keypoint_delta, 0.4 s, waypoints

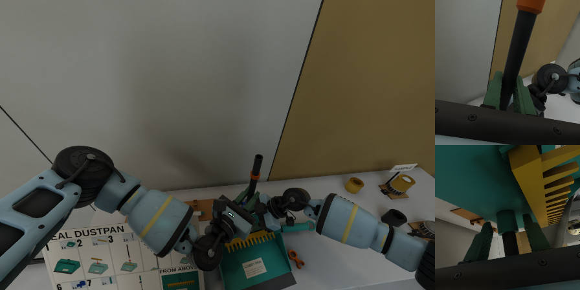R 99 632 293, -71 71 -3, 4 0 -100, 48. L 103 455 298, 65 3 76, 76 0 -65, 18. Base. Head 0 41. Camera 739, 0 66 75, 100 0 0

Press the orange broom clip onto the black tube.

R554474487493481523472478524 L500500500496499504505499496
